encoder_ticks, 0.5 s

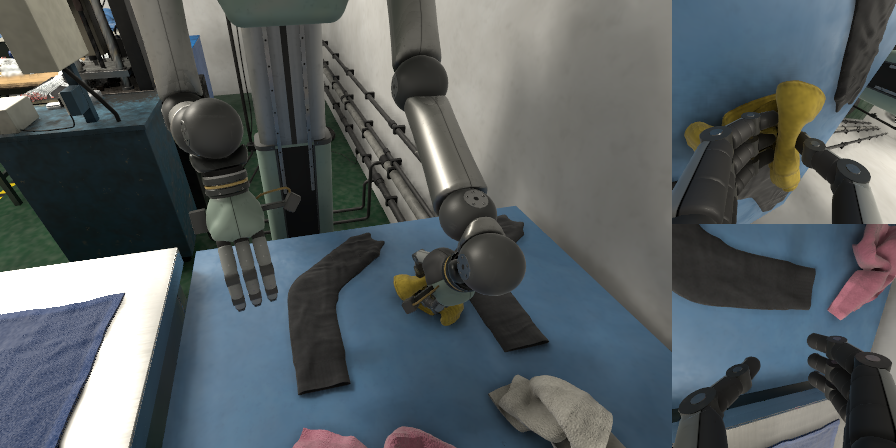R joints 1 2 -14 111 -9 -89 14, 525 -126 982, 37 6 -93, 92 14 37, 50, tips 0 -35 145, 23 32 146, 0 33 147, -23 33 146. L joints 35 -4 -3 41 1 -114 24, 497 182 886, -61 3 -79, -75 -34 57, 16, tips 0 18 145, 23 -14 146, 0 -16 147, -23 -15 147. Torso joints 934. Base. Camera 898 -68 1378, -77 15 -62, 21 98 -2
2055,2071,1887,3306,1948,1038,2212,50,0,-35,145,23,32,146,0,33,147,-23,33,146,2450,2000,2010,2516,2061,750,2316,16,0,18,145,23,-14,146,0,-16,147,-23,-15,147,934,0,0,2048

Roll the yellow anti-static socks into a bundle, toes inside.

2054,2072,1887,3305,1948,1040,2213,50,0,-35,145,23,33,146,0,33,146,-23,33,146,2619,1996,2034,2174,2054,868,2322,1,0,15,144,23,-14,146,0,-14,146,-23,-14,146,936,0,0,2048
